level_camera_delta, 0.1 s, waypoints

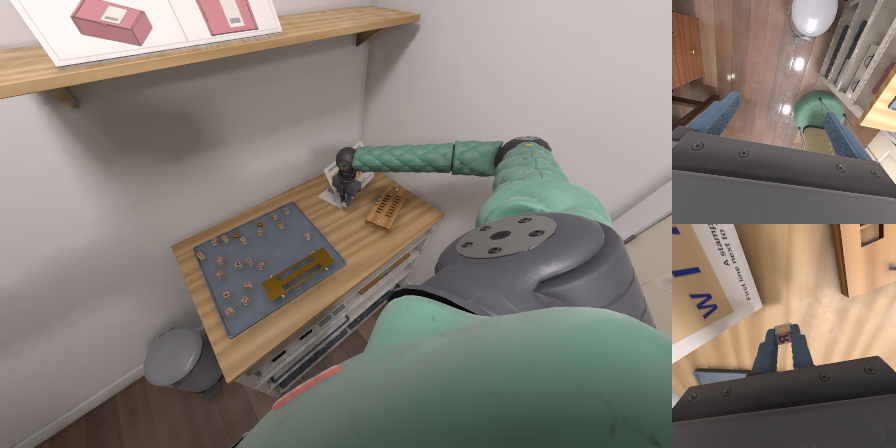R 43 695 717, 0 100 0, 79 0 -61, 18. L -684 498 -30, 0 100 0, 78 0 62, 110. Base. Head -38 49. Camera 782, 0 76 65, 100 0 0

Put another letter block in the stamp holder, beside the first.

R534500516500496500491 L500500500500500500500 B500500500 E505500
